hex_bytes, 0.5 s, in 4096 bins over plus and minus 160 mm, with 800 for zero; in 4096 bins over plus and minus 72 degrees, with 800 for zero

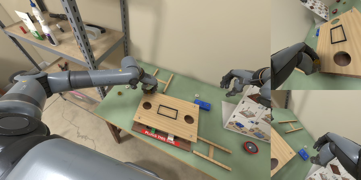R 390 411 310, 1 100 -2, 13 2 99, 30, tips 17 24 123, 26 70 124, 6 70 125, -13 40 67. L 78 565 414, -1 100 0, -98 -1 -18, 16, tips 17 -31 123, 25 -64 125, 6 -62 124, -13 -41 58. Base. Camera 1493, 0 80 60, 100 0 0

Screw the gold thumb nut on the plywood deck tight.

800800800800800800AFC8008008008008008008008008008008008007FE7F17F780A7F8E26FCA8008008008008008008008008007FE7F37F3800800800
